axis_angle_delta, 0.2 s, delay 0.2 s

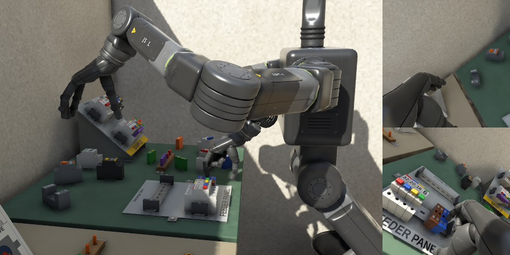R 244 47 62, 6 0 -100, 100 0 6, 40, tips 15 9 124, 14 83 124, 6 43 74, -10 40 66, -21 39 60. L 520 295 285, 0 0 -100, -100 0 0, 96, tips 15 12 123, 21 -106 124, 4 -106 125, -13 -107 122, -28 -104 102. Base. Camera 160 1099 458, 16 -96 -23, -99 -16 1

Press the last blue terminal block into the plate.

right position: 0.1 -0.3 1.0; rotation: -0.07 1.00 -0.03 3.5; gripper: 5.0; thumb: 0.0 -0.4 0.0; index: 0.5 1.2 0.2; middle: 0.0 0.0 -0.1; ring: 0.0 0.0 -0.1; little: 0.0 0.0 0.0
left position: 0.3 0.0 -0.1
base: 0.0 0.0 0.0
